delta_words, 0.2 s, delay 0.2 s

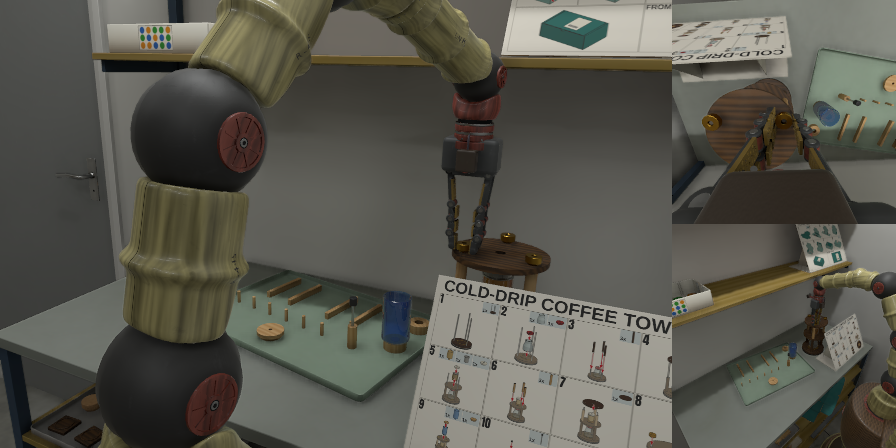R 234 285 895, 1 100 1, -90 0 44, 26. Base. Camera 1397, 1 28 96, 100 -2 0

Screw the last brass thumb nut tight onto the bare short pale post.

R left 1 away 2 ccw 16 open 11 B500500500
